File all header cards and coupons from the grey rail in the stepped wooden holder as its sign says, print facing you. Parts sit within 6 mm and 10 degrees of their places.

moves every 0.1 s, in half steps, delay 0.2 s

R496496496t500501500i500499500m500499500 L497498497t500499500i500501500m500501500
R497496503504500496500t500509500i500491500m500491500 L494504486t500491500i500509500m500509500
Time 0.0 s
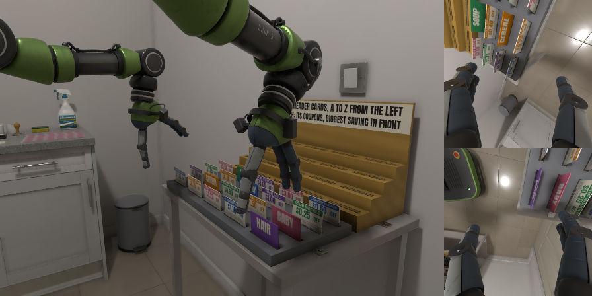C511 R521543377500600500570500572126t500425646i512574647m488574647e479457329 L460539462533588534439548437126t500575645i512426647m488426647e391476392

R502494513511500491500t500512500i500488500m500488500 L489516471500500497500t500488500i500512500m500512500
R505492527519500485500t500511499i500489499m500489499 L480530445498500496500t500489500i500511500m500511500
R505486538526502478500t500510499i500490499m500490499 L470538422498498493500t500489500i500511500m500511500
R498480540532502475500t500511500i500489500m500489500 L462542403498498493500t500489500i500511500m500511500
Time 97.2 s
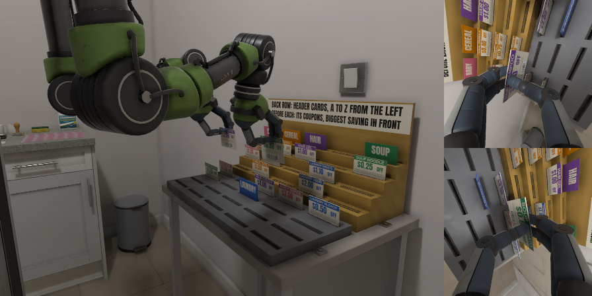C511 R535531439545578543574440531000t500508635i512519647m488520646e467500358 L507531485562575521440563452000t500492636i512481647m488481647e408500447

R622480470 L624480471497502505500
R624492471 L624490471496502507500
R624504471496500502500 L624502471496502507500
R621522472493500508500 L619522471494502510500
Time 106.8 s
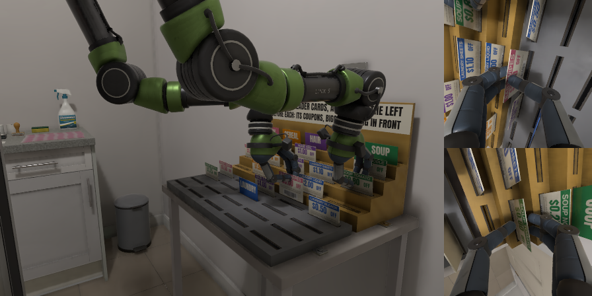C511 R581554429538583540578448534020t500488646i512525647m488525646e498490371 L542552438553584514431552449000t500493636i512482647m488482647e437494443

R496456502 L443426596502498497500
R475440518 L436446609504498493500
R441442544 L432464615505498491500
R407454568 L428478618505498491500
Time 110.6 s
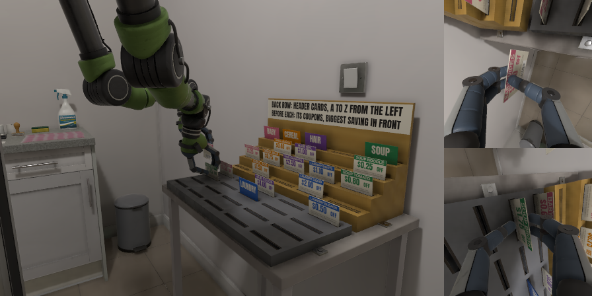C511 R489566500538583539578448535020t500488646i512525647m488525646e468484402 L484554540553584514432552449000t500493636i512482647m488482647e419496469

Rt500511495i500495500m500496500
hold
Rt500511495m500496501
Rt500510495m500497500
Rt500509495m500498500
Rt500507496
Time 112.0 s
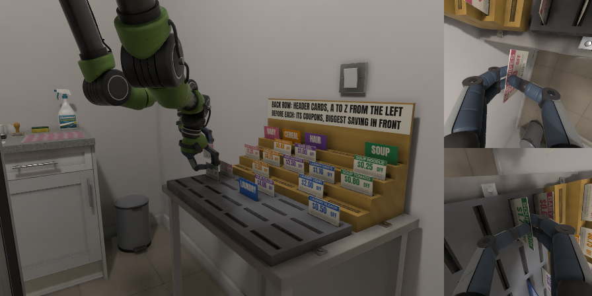C511 R488566500538583539578448535000t500510635i512521647m488521647e468484402 L484554540553584514432552449000t500493636i512482647m488482647e419496469

R499482497t500496501m500494498 L506498494
R499452497 L514496488
R504416493 L523496481
R511386486 L526494476
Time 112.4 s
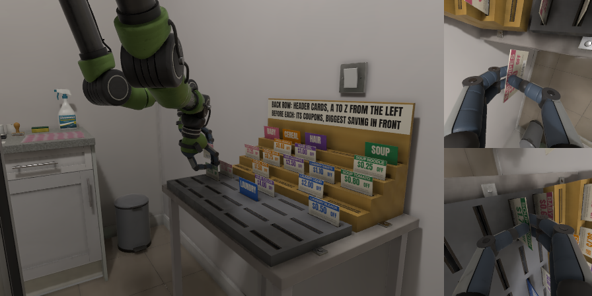C511 R488564500538584539578448535000t500507636i512519647m488519647e467485401 L485554540553584514432552449000t500493636i512482647m488482647e419496469

R525374473 L526496476
R541374459 L526494476
R557386443 L528496477
R571398431501500498500 L528496477
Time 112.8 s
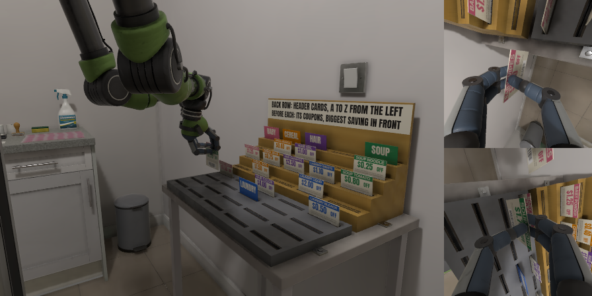C511 R491546498538583540578448535000t500506636i512518647m488518647e468488395 L489554536553584514432552449000t500493636i512482647m488482647e420496468

R582414420503502495500 L528496477
R589428413503502490500 L528496477
R594442407504502489500 L528494477
R598454405504502489500 L528496477
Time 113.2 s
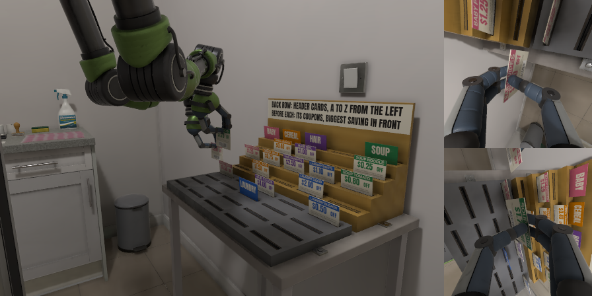C511 R501531488539583541578447534000t500506636i512518647m488518647e470491389 L493554533553584514432552449000t500493636i512482647m488482647e421496467

R600466401506504490500 L526496476
R603474400506504490500 L528496477
R601484399505502491500 L528496477
R603492400503502490500 L528496477
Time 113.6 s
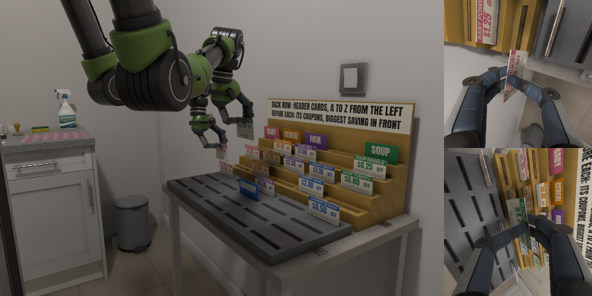C511 R520522471544579543574441531000t500506636i512518647m488518647e473496377 L499553529553584514432552449000t500493636i512482647m488482647e423496466

R601500399502502492500 L526498476
R603508400501502494500 L526498476
R602518402 L526498476
R601528404500500500500 L528498477
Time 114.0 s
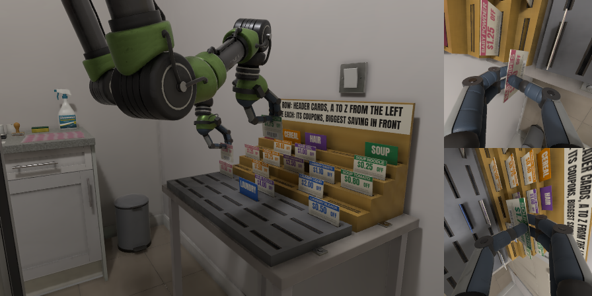C511 R537521454548576544572437529000t500506636i512518647m488518647e474497369 L503553526553584514432552449000t500493636i512482647m488482647e425496466

R598540405497500505500 L528498477
R594552407496500507500 L528498477
R590566414491500511500 L527498479
R582580420489498514500 L527500479
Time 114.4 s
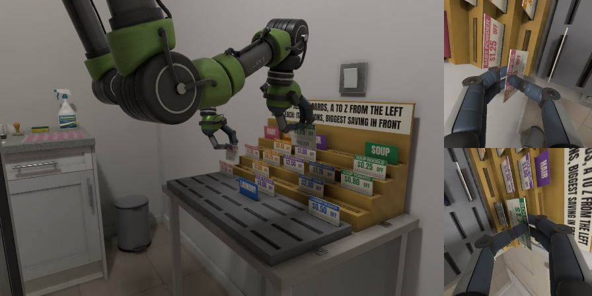C511 R554526438547576544572438530000t500506636i512518647m488518647e478497365 L508553522553584514432552449000t500493636i512482647m488482647e426495465

R569594434489498514500 L527500479
R551606449493498512500 L527502479
R532604465496498507500 L524506479
R517586480 L517512482
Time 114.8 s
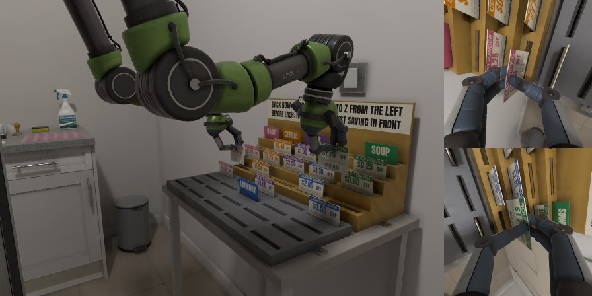C511 R568540426540582541577445534000t500506636i512518647m488518647e486495365 L513553519553584514432552449000t500493636i512482647m488482647e428495465

R506558490 L513514487
R500530496
hold
hold
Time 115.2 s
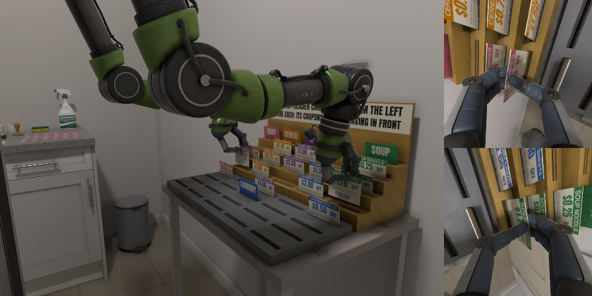C511 R572554422538583540578448535000t500506636i512518647m488518647e488495365 L516555516553584514431552449000t500493636i512482647m488482647e430494465

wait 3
R497498501
L497498501
hold
hold
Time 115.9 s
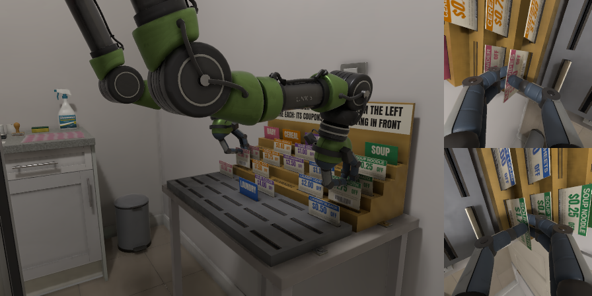C511 R571555422538583540578448535000t500506636i512518647m488518647e487495365 L517555516553584514432552449000t500493636i512482647m488482647e430494465

hold
R500502500 L498502499
R503504499 L497508501
R503512499500502500500 L497514501
R501518498 L497520501
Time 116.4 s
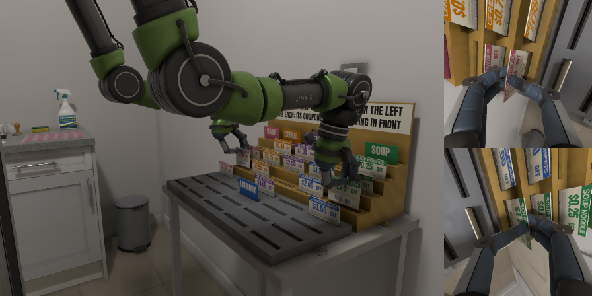C511 R571555423538583540578448535000t500506636i512518647m488518647e488495365 L517556516553584514432552449000t500493636i512482647m488482647e430494465

R498526499 L498526499
R497526498 L498526499
R497520498 L497520498
hold
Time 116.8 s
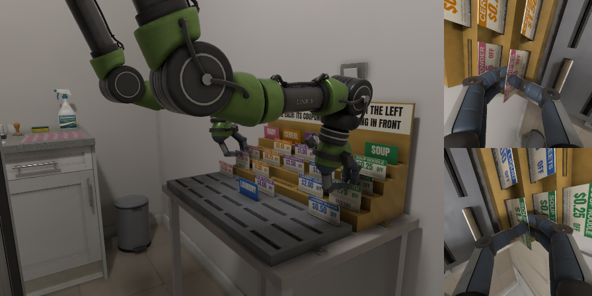C511 R572559423539583540578448534000t500506636i512518647m488518647e488495365 L516559516553584514432552449000t500493636i512482647m488482647e430494466

R498502499
hold
hold
Lt500509506i500495500m500495500
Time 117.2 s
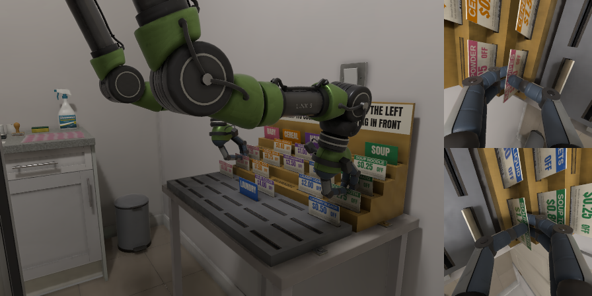C511 R572561422539583540578448534000t500506636i512518647m488518647e488495365 L516561516553583514432552449000t500493636i512482647m488482647e430494466

Lt500510506i500496500m500496500
Lt500510505i500496499m500496499
Lt500511505i500496500m500496500
Lt500510504m500497500
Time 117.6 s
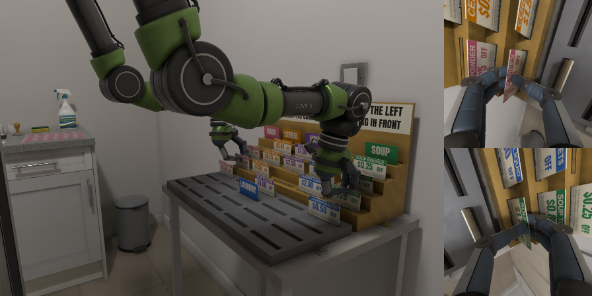C511 R572561423539583540578448534000t500506636i512518647m488518647e488495365 L516562516553584514432552449005t500501642i512479646m488478647e430494466

Lt500508502
hold
Lt500501500
hold
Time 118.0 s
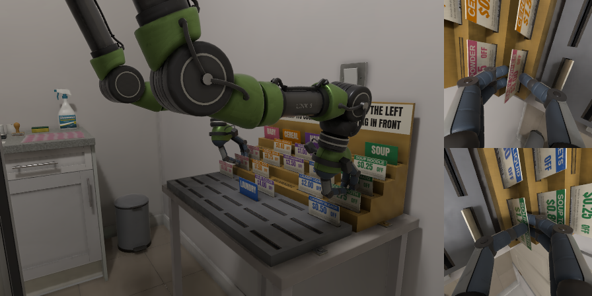C511 R572561423539583540578448534000t500506636i512518647m488518647e488495365 L516562516553584514432552449019t500512645i512476646m488476647e430494466

hold
Rt500490505i500504499m500504499
Rt500490506
Rt500490505
Rt500489505i500506501m500506501
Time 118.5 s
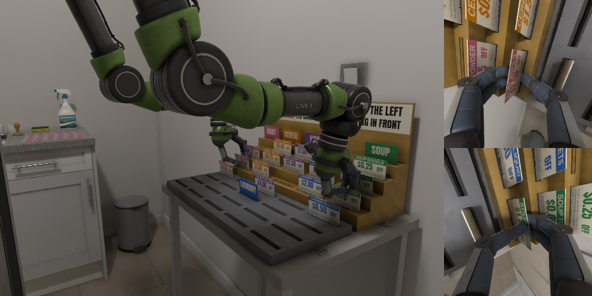C511 R572561423539583540578448534001t500501639i512519646m488519646e488495365 L516562516553584514432552449020t500512645i512476646m488475647e430494466

Rt500489505i500504501m500504501
Rt500493503
hold
hold
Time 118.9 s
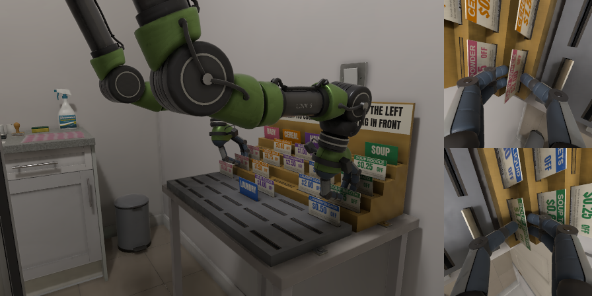C511 R572561423539583540578448534017t500490645i512524646m488524647e488495365 L516562516553584514432552449020t500512645i512476646m488475647e430494466

Rt500501500
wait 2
R498470499 L499478497
R491442504 L499460497
R460430521 L493448496
R424436539 L484450491
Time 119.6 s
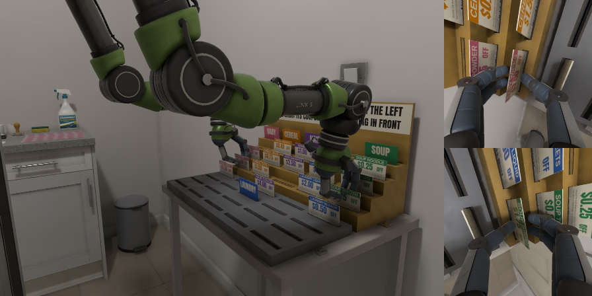C511 R572557423539583540578448534020t500488646i512524647m488525647e488495365 L516559516553584514432552449020t500512645i512476646m488475647e430494465

R397450553 L471462483
R386458560 L459476476
R381468564 L452490472
R381476564500498500500 L451500469
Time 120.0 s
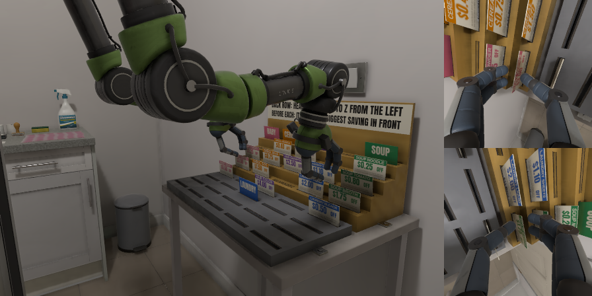C511 R560548429539583539578448534020t500488646i512524647m488525647e482497364 L514552515553584514432552449020t500512645i512476646m488475647e428495464

R379484563 L453508470
R379494563 L456518472
R379506563 L465530477
R383522561 L475542483
